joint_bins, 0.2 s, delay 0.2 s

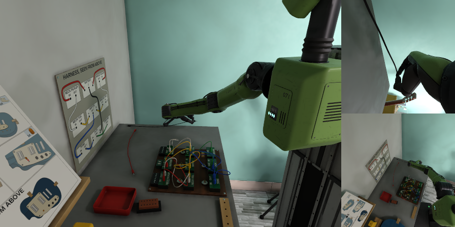R joints 5 56 53 -112 55, 151 -676 850, -82 19 -54, -30 -95 12, 0, tips 17 35 106, 19 55 108, 7 44 67, -10 41 60. Torso joints 693. Base. Camera 546 500 1412, -19 -91 -38, -98 21 -2

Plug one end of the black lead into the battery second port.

112 130 146 130 139 0 127 130 127 128 127 127 128 128 128 128 128 129 128 128 128 128
